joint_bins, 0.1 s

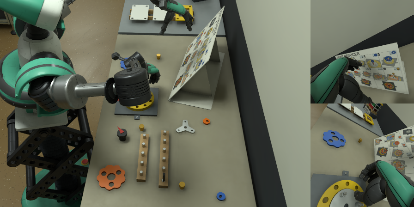R joints -60 146 56 123 62 -38 62, 420 3 69, -3 0 -100, 73 68 -2, 34, tips 15 22 125, 21 72 126, 4 72 125, -12 72 122, -28 74 109. L joints 116 23 -84 88 74 -89 65, 555 8 313, 0 0 -100, -100 0 0, 96, tips 15 12 123, 21 -106 124, 4 -106 125, -13 -107 122, -28 -104 102. Torso joints 248. Base. Camera 141 -1041 1051, 21 67 -72, 95 -30 0

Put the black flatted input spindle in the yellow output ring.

128 128 128 128 129 128 128 91 128 128 128 128 128 128 128 128 128 128 128 128 128 128 128 128 128 128 128 128 128 128 255 128 128 128 128 128 128 128 128 128 128 128 128 128 128 128 128 128 128 128
